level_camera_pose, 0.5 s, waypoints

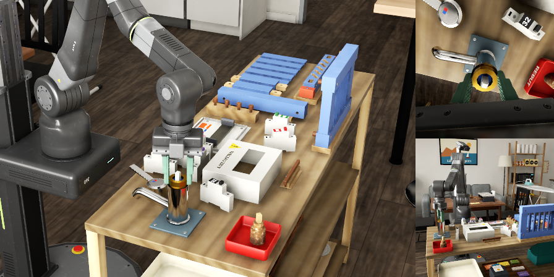R -54 803 1314, 0 100 0, 100 0 -4, 41. Base. Camera 1773, 1 47 88, 100 -2 0
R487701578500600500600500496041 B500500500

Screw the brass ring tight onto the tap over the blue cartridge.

R487701578500600500580500440031
